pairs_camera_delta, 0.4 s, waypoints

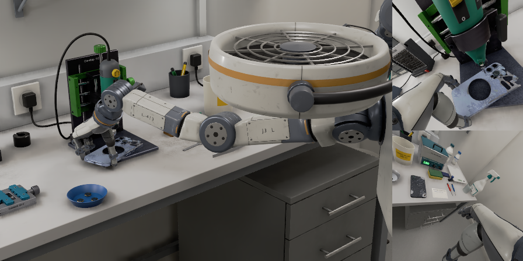R 441 -103 1640, 2 93 37, 11 -37 92, 96, tips 15 -12 123, 21 106 124, 4 106 125, -13 107 122, -28 104 102. L -244 67 1630, 7 89 46, 84 20 -50, 75, tips 18 0 125, 24 -91 125, 7 -90 125, -10 -43 56, -22 -42 51. Camera 691, -2 -93 -37

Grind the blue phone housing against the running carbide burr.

R: position x=+0 y=+0 z=+0 | L: position x=+6 y=+3 z=-8 rotation rx=+0.1 ry=+2.2 rz=+0.9 grip=-15 thumb thumb_x=-1 thumb_y=-30 thumb_z=-1 index index_x=-1 index_y=+15 index_z=+0 middle middle_x=+0 middle_y=+12 middle_z=-1 ring ring_x=+0 ring_y=+1 ring_z=+0 little little_x=+0 little_y=+0 little_z=+0
